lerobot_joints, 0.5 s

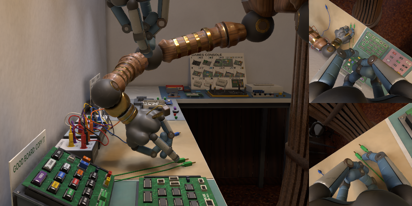R joints 0 76 -97 74 118 -102 62, 462 136 31, -69 -17 -70, 68 17 -71, 0, tips 0 20 149, 20 0 179, 0 -24 106, -20 0 179. L joints 74 111 -81 104 134 -95 20, 543 365 363, -23 -30 -93, -95 26 15, 0, tips 0 -20 148, 20 0 179, 0 24 107, -20 0 179. Torso joints 300. Base. Camera 581 1174 383, -6 -98 -18, -100 6 0
{"right_j1.pos": 0.0, "right_j2.pos": 76.0, "right_j3.pos": -96.8, "right_j4.pos": 74.0, "right_j5.pos": 117.7, "right_j6.pos": -101.8, "right_j7.pos": 62.2, "right_grip.pos": 0, "right_thumb_x.pos": 0.0, "right_thumb_y.pos": 19.9, "right_thumb_z.pos": 149.1, "right_index_x.pos": 19.8, "right_index_y.pos": 0.4, "right_index_z.pos": 178.5, "right_middle_x.pos": 0.0, "right_middle_y.pos": -24.3, "right_middle_z.pos": 106.2, "right_ring_x.pos": -20.2, "right_ring_y.pos": 0.2, "right_ring_z.pos": 178.6, "left_j1.pos": 74.4, "left_j2.pos": 110.8, "left_j3.pos": -81.2, "left_j4.pos": 104.2, "left_j5.pos": 134.0, "left_j6.pos": -94.6, "left_j7.pos": 19.7, "left_grip.pos": 0, "left_thumb_x.pos": 0.0, "left_thumb_y.pos": -20.3, "left_thumb_z.pos": 148.0, "left_index_x.pos": 20.1, "left_index_y.pos": -0.1, "left_index_z.pos": 178.9, "left_middle_x.pos": 0.0, "left_middle_y.pos": 24.2, "left_middle_z.pos": 106.7, "left_ring_x.pos": -20.1, "left_ring_y.pos": -0.4, "left_ring_z.pos": 179.2, "t1.pos": 300.4, "forward.pos": 0.0, "left.pos": 0.0, "turn_left.pos": 0.0}

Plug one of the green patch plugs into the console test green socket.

{"right_j1.pos": 1.7, "right_j2.pos": 74.4, "right_j3.pos": -98.3, "right_j4.pos": 76.0, "right_j5.pos": 118.8, "right_j6.pos": -100.9, "right_j7.pos": 62.8, "right_grip.pos": 0, "right_thumb_x.pos": 0.0, "right_thumb_y.pos": 25.9, "right_thumb_z.pos": 141.1, "right_index_x.pos": 19.1, "right_index_y.pos": 0.5, "right_index_z.pos": 177.9, "right_middle_x.pos": 0.0, "right_middle_y.pos": -25.7, "right_middle_z.pos": 112.9, "right_ring_x.pos": -19.8, "right_ring_y.pos": 0.8, "right_ring_z.pos": 178.1, "left_j1.pos": 74.4, "left_j2.pos": 110.8, "left_j3.pos": -81.2, "left_j4.pos": 104.2, "left_j5.pos": 134.1, "left_j6.pos": -94.7, "left_j7.pos": 19.7, "left_grip.pos": 0, "left_thumb_x.pos": 0.0, "left_thumb_y.pos": -26.2, "left_thumb_z.pos": 143.1, "left_index_x.pos": 20.2, "left_index_y.pos": 0.0, "left_index_z.pos": 178.4, "left_middle_x.pos": 0.0, "left_middle_y.pos": 25.4, "left_middle_z.pos": 113.6, "left_ring_x.pos": -20.3, "left_ring_y.pos": -0.2, "left_ring_z.pos": 178.6, "t1.pos": 299.9, "forward.pos": 0.0, "left.pos": 0.0, "turn_left.pos": 0.0}
